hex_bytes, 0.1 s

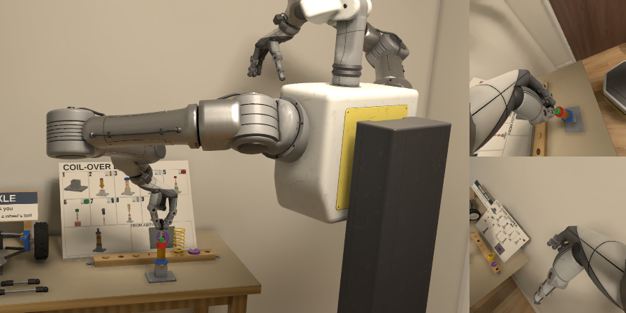R 103 150 1878, 0 100 0, -65 0 76, 104, tips 9 -10 133, 25 112 135, 7 113 135, -11 113 131. L -170 571 1683, -2 100 1, -77 -1 -64, 4, tips 17 -40 133, 26 -58 135, 7 -62 134, -11 -44 66. Base. Camera 734, 1 21 98, 100 -6 0

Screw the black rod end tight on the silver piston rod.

8008008008008008000008008008008008008008008008008008008007FA7FB80080D805A9BFFF8008008008008008008008008008007FA7F3800800800
